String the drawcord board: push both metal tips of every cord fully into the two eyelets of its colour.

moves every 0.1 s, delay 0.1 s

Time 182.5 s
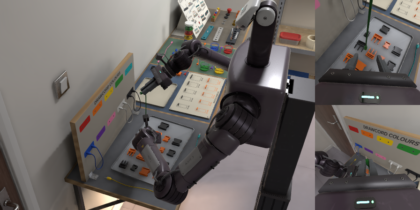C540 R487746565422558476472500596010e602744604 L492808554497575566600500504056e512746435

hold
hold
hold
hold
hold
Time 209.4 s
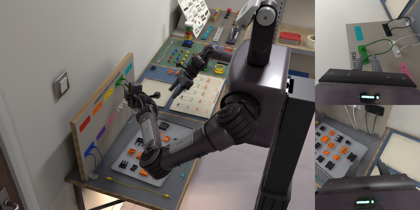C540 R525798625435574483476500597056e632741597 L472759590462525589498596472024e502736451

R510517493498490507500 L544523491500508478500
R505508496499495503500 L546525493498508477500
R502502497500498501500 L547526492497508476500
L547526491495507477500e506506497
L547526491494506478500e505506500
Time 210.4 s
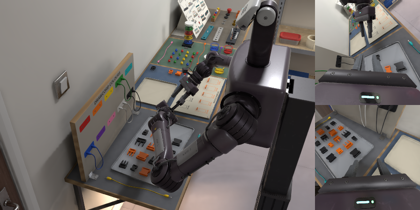C540 R527803623432570475466500594056e633741596 L521788581516556581562559447028e511746448

L539530494484501481500
L538531494483500483500
R501499499 L538531494482500484500
L536529493482499487500
L535527493482499490500
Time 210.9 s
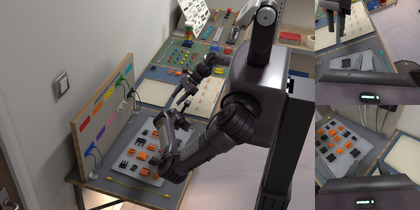C540 R527803623432570475466500594056e633741596 L542805578536572560574517435028e517749461

L528522494485499492500
L518515496490499495500
L510508497494499498500
L504502498
L501500498
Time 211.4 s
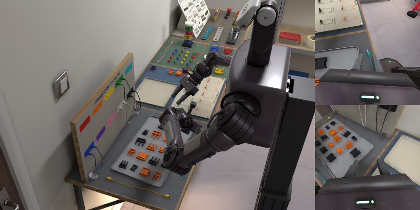C540 R527803623432570475466500594056e633741596 L551813576541578547576499435028e521750468

hold
L501499499
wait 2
L502503500
L505509502
L509517505
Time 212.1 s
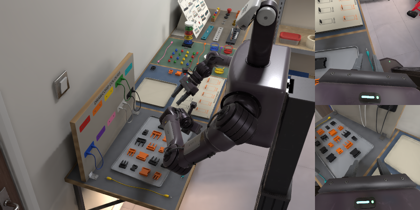C540 R527803623432570475466500594056e633741596 L552814576541578547576500435028e521750469

L513524508
L512525508500499500500
L508521505
L504514502
L502508499500500501472
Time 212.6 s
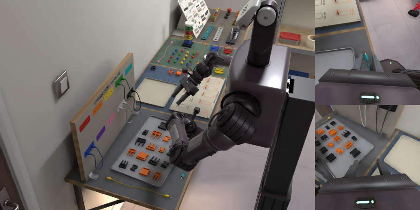C540 R528803623432570475466500594056e633741596 L557826580541578547576499435028e527751475

L501503499
hold
hold
hold
hold
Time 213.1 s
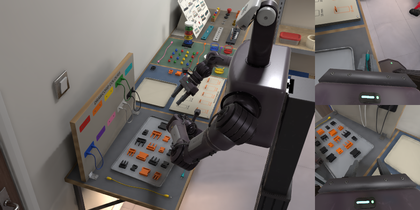C540 R527803623432570475466500594056e633741596 L557828580540578547576500435010e527751475

hold
L500496498
L499490497
L498479496501499500500
L498467494501498499500
L497459490501495499500
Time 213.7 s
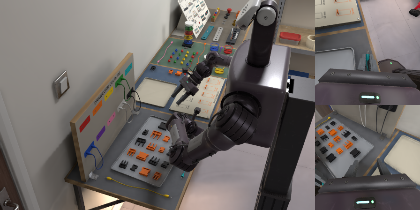C540 R527803623432570475466500594056e633741596 L556822579540578548577500436010e525751471

L497454487502491499500e490502474
L497451484503487498500
L497450481504484497500
L497450480505483497500
L497449481505483498500
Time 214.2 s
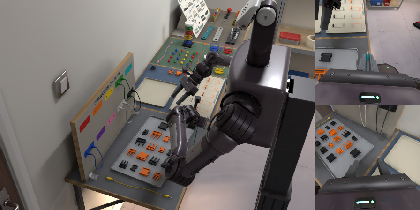C540 R527803623432570475466500594056e633741596 L554795571530574560589500455010e522754453

L496449481505482499500
L496449480505482499500
L494449482505481499500
L491449485505480499500
L488451490504480499500
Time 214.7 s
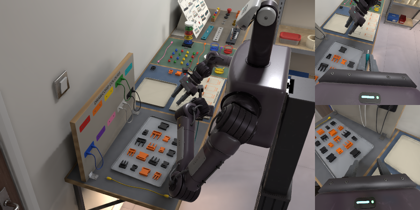C540 R527803623432570475466500594056e633741596 L551767561508567574599500489010e525756443

L486453495504479500500
L482461502504480501500
L479472511503482501500
L477484520501484500500
L474494527500486500500
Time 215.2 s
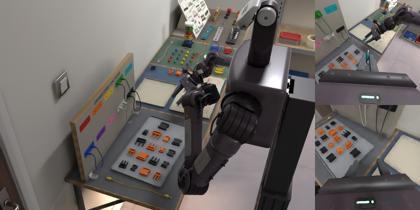C540 R528803623432569475466500594056e633741596 L541747563481562576597500525010e532759457

L472498530500488500500
L472499531501488500500
L473499532501488500500
L473499531500488501500
L476499528500489501500e481473527
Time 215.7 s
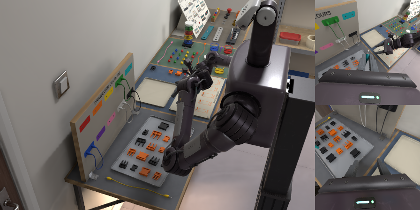C540 R527803623433570475466500594056e633741596 L525747581463563569588500548010e517746471

L479499525501490500500
L482499520501492500500
L486499515500494500500
L489498511500495500500
L493499508500496500500
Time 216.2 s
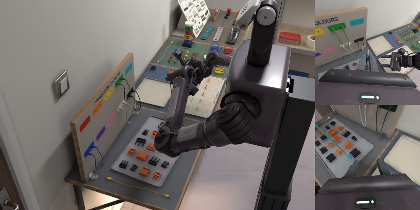C540 R527803623432570475466500594056e633741596 L515747594452563562579500561010e513737481

R501500495 L496499504
R500502488501498499500
R499504476501496498500
R499506465501495497500
R499509459502495497500
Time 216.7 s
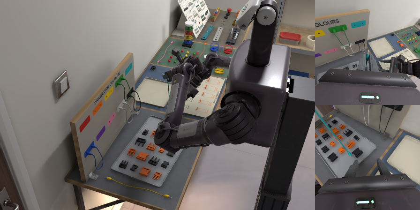C540 R527805616435571473462500593056e634742594 L513746596450563560577500563010e513736483

R499510458502494497500
R500507465501495497500
R500504477501497498500
R500502486501498499500
R500501493
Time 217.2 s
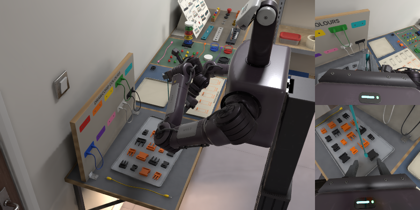C540 R526809599441575470455500589056e635744591 L514747596450563560577500563010e513736483

hold
R501499499
hold
hold
hold
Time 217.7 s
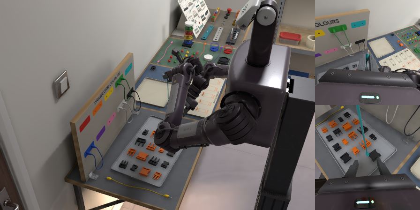C540 R526809598441575470454500589056e635744591 L514746596450563560577500563010e513736483

hold
hold
hold
hold
hold
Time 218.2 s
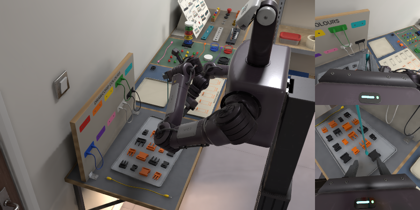C540 R526809598441575470454500589056e634744591 L514747596450563560577500563010e513736483

hold
hold
hold
hold
hold
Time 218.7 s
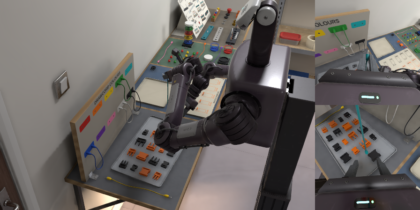C540 R526809598441575470454500589056e634744591 L514747596450563560577500563010e513736483

hold
R498500496500500500470
R494500494
R489501491
R487503490
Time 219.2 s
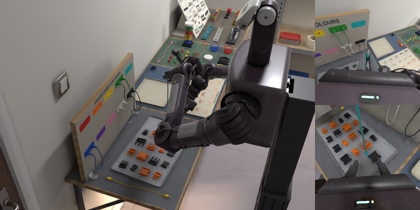C540 R523810596441575470454500589056e632745591 L514746596450563560577500563010e513736483

R486503490
R488502491500499500500
R490502492 L501499499
R491502493500500500500
R493502495
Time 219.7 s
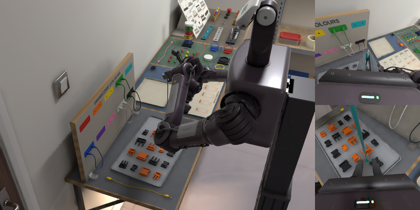C540 R516812592442575469454500589026e627748591 L514747596450563560577500563010e513736483

R496501497500500500474
R499500497
R500499498
hold
hold
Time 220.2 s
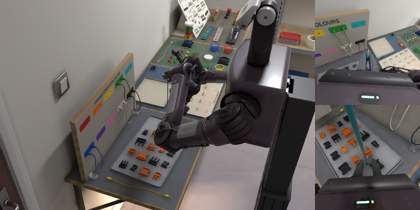C540 R515812591442575469454500589011e626749590 L514746596450563560577500563010e513736483

hold
R500498500 L500499499501499500500
R500494504502497502500 L498500500503499499500
R499490511505494504500 L496501501505498498500
R498483520509489508500 L493501503508497496500
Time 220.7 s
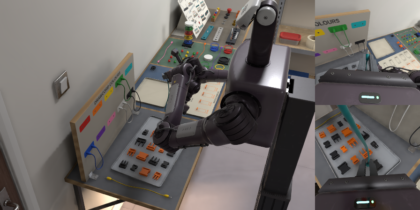C540 R514810594441575469450496586010e626748592 L513747597450561562576496565010e511735482

R497477527512485511500 L489502505510496494500
R496473532514483512500e495486520 L488503506512495493500
R495471534515482512500 L488504506513495492500
R496471533515482513500 L487503506514495492500
R496471534515483513500 L486503506514496492500
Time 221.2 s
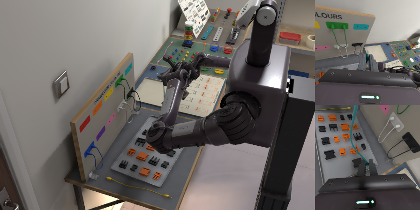C540 R512796612435569468430462561010e625739603 L506749601452553570567471568010e505731477

R496472533516483513500 L487503507513496491500e494496494
R495471532517484513500 L487503507513496490500
R494471528517484514500 L486503507514496489500
R492471522517484514500 L486504507515497489500
R489471516518485513500 L484504507516497487500
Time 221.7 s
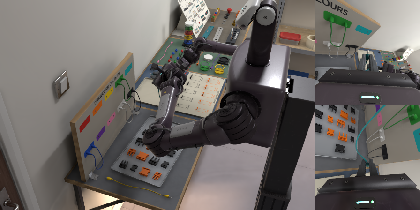C540 R509781629429563468430431521010e622728613 L498751606457543579554442561010e504732473

R487471511518485513500 L483504508517497485500e506510497
R487471508518485513500 L483504509517498484500e508510499
R487471508518486514500 L483504509517498484500e510511501
R487471508519486514500 L484504509516499484500
R487471508519486514500 L484504509516500483500
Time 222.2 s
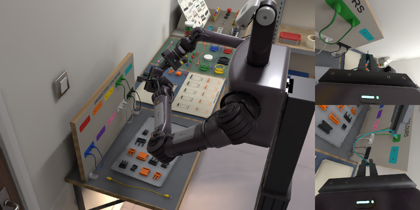C540 R501766635423556468450417475010e619721618 L488754612465530589528413540010e508738472

R487470508519487514500 L482503508514500485500
R487471508519487513500 L481503507510500488500
R487472508519488513500 L481501507506500492500
R489474507518490512500 L481500507503500496500
R493480505514493509500 L485498505e497489513
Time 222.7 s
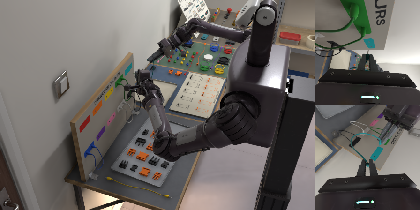C540 R494751641418548468480425437010e615714622 L477756617470521593509404525010e512739477

R496486502509495506500 L491498502
R498493499504497503500 L496498499
R501497498
hold
hold
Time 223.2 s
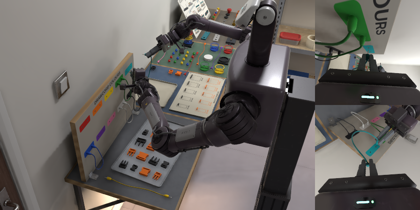C540 R492747642418547468487429430010e614713623 L474756618470521593510404525010e511737478

L501499499
hold
hold
R502499497 L501499498
hold
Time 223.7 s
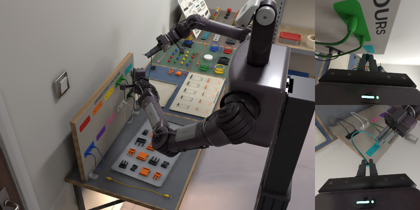C540 R492747642418547468487429431010e614713623 L474756619470521593510404525010e511737479

hold
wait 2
L500499499
L498498499
L497498499501501500500
L497498499
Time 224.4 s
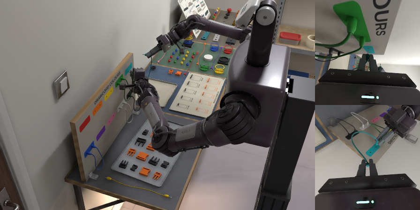C540 R492747642418547468487429431010e614713623 L473756619470521593510404525010e511737479

L498499499
L499499499
L499499499
L499498499
L499498499
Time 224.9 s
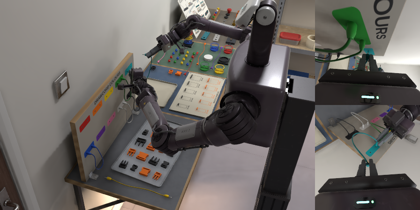C540 R492747642418547468487429431010e614713622 L472756619471521593510403524010e511736480

L499499499
L498499499
L498498499
L498498499
hold
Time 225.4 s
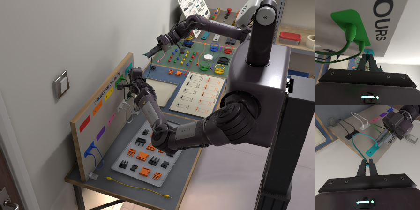C540 R492747642418547468487429431010e614713623 L471756620471521593510404524010e511735481

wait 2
L497499500
L495499500
L494498500
L493498501
L493499501
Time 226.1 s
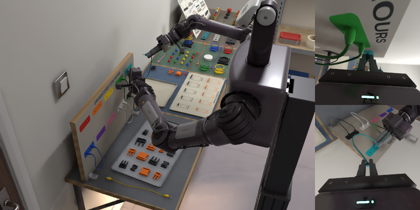C540 R492747642418547468487429431010e614713623 L470756620472521594510404524010e511734482

L492499501
L491499501
L490499501
L489499501
L488499502
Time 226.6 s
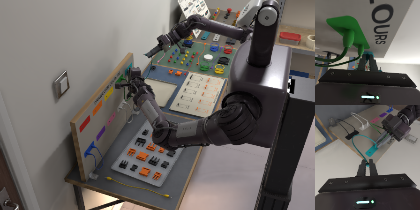C540 R493747641417547468487429431010e614713622 L470756621473521594510404524010e511733483

L487499502
L488499501
L487499502
L486499502
L485499503
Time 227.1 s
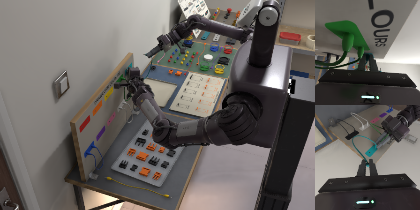C540 R493747641417547468487429430010e614713623 L469756621473521594510404524010e511732484

L483499503
L482499504
L498501501500500500500
hold
hold
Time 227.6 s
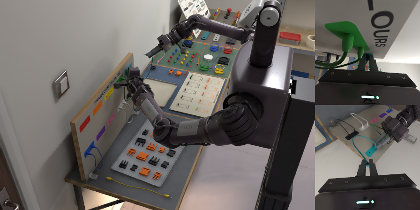C540 R493747642418547468487429431010e614713623 L469756621474521594510404524010e511733483

hold
hold
hold
L499501500
L500501499
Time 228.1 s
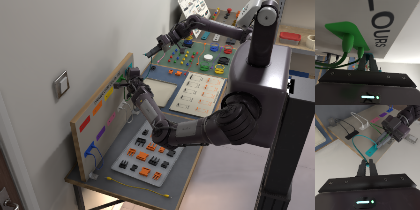C540 R492747641418547468487429431010e614713623 L469756621474521594510403524010e511733483

hold
hold
hold
hold
L501499499500500500500
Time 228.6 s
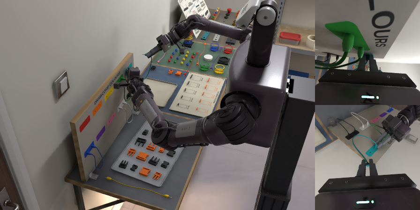C540 R492747642418547468487429431010e614713623 L469756621474521594510403524010e511733483

hold
hold
hold
L501499498
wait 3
L501499498500500500514
hold
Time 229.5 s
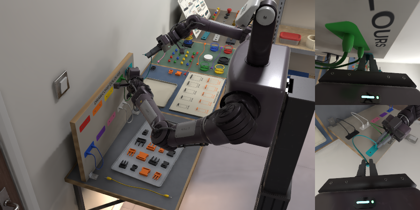C540 R492747642418547468487429431010e615713623 L469756621474521594510403524010e511734482

hold
hold
hold
hold
hold
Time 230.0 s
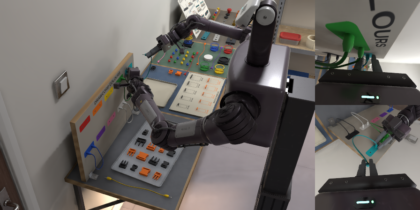C540 R492747642418547468487429431010e614713622 L469756621474521594510403524024e511734482

L503499496
L506499492
L510499485499499501500
L515499477498499502500
R501500494499501500500 L516501472494498506500
R498503490498503501500 L515506471490497510500
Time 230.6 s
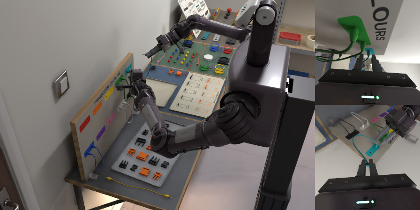C540 R492747642418547468487429431010e615713622 L474756614472523593512405527024e510739472

R494509482495506502500 L515511472486496513500e493501480
R490514474492508502500 L513514472484496515500
R487515472490510503500 L513515472482496515500
R485514473490510503500 L513515471481497513500
R484511479492507502500 L513515471481498512500
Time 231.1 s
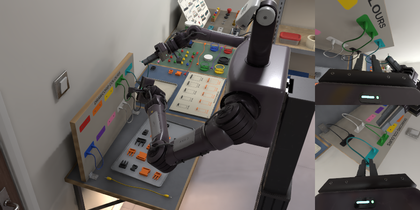C540 R486754630412539474481420443010e617725616 L481763598457539582532422554024e506739461

R483507489495504502500 L513516471481499511500e492492494
R486504497498502501500 L513516472480500510500
R490501500 L513515472480500509500
R495499501 L515515471480501507500
L515514471480502506500
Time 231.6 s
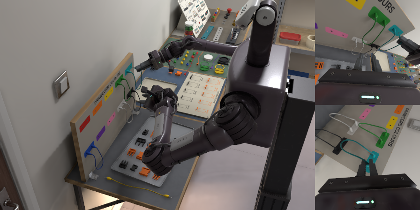C540 R478757627410536476480416450010e611730615 L488772583447557563545455577024e503737457

L515515470481502505500
L515515470481503504500
L514515472481504503500
L514514473482504501500
L512511478486503500500
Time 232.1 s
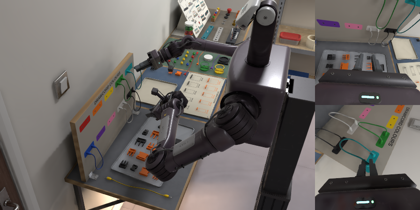C540 R478757627410536477480416449010e611730615 L495781567445571543553490584024e509744454

L509508484491502500500
L505504491495501500500
hold
hold
hold
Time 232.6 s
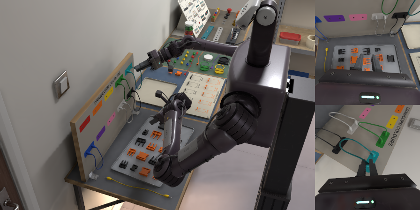C540 R478757627410536477480416449010e611730615 L498784561446576535555500584024e512747454

hold
L501499498
R501498499
hold
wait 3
R499499499
